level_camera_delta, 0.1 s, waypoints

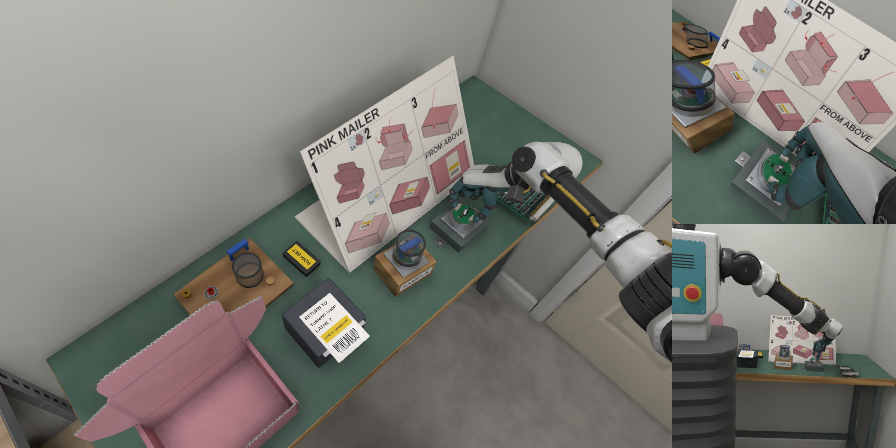R 296 845 582, -11 98 -16, -75 2 66, 26, tips 14 19 124, 15 75 125, 7 45 63, -10 43 56, -22 42 51. Base. Camera 1738, 1 84 54, 100 -1 0

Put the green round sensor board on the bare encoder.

R500501500501500500509t500495500i500505500m500500500r500500500l501499501
